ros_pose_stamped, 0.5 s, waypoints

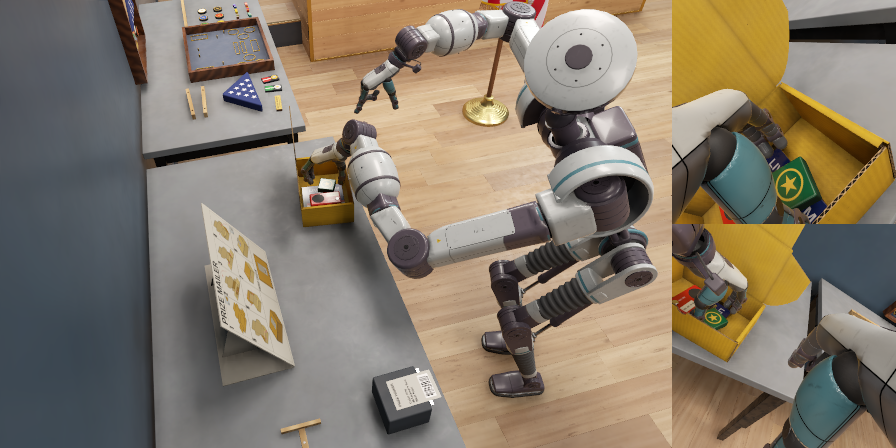R 611 -435 205, 0 0 -100, 99 17 0, 83, tips 21 -14 152, 22 124 154, 8 54 93. L 781 -225 55, 1 0 -100, -99 15 -1, 82, tips 22 -7 153, 30 -109 155, 5 -109 155. Base. Camera 675 1175 1303, 4 -69 -72, -100 -3 -2
right_pose: {position: {x: 0.6113, y: -0.4352, z: 0.2051}, orientation: {x: -0.644, y: -0.765, z: -0.002, w: 0.001}}
right_gripper: {position: 0.0826}
right_thumb: {thumb_x: 0.0211, thumb_y: -0.0139, thumb_z: 0.1516}
right_index: {index_x: 0.0219, index_y: 0.1240, index_z: 0.1545}
right_middle: {middle_x: 0.0084, middle_y: 0.0543, middle_z: 0.0929}
left_pose: {position: {x: 0.7809, y: -0.2251, z: 0.0546}, orientation: {x: -0.650, y: 0.760, z: -0.004, w: 0.003}}
left_gripper: {position: 0.0817}
left_thumb: {thumb_x: 0.0215, thumb_y: -0.0069, thumb_z: 0.1534}
left_index: {index_x: 0.0301, index_y: -0.1091, index_z: 0.1548}
left_middle: {middle_x: 0.0054, middle_y: -0.1089, middle_z: 0.1546}
base: {forward: 0.0000, left: 0.0000, turn_left: 0.000}

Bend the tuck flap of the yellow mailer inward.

right_pose: {position: {x: 0.6109, y: -0.4353, z: 0.2054}, orientation: {x: -0.644, y: -0.765, z: -0.002, w: 0.001}}
right_gripper: {position: 0.0828}
right_index: {index_x: 0.0217, index_y: 0.1293, index_z: 0.1524}
right_middle: {middle_x: 0.0081, middle_y: 0.0547, middle_z: 0.0937}
left_pose: {position: {x: 0.7573, y: -0.1867, z: 0.1499}, orientation: {x: -0.650, y: 0.760, z: -0.003, w: 0.003}}
left_gripper: {position: 0.0823}
left_thumb: {thumb_x: 0.0216, thumb_y: -0.0069, thumb_z: 0.1534}
left_index: {index_x: 0.0300, index_y: -0.1097, index_z: 0.1548}
left_middle: {middle_x: 0.0055, middle_y: -0.1092, middle_z: 0.1546}
base: {forward: 0.0000, left: -0.0001, turn_left: 0.000}
